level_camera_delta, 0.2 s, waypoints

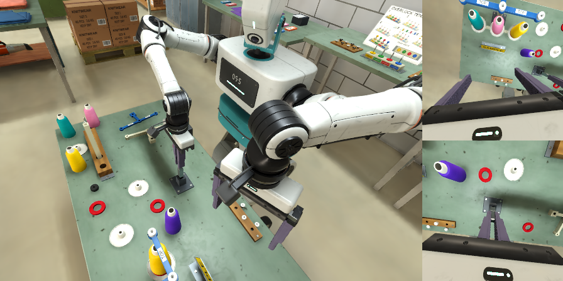R -73 637 527, 0 100 0, -54 0 84, 10. L 98 451 221, 0 100 0, -79 0 61, 128. Base. Camera 1499, 4 70 71, 100 -6 0

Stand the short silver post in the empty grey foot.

R500508500500499500490 L500500500 B500500500
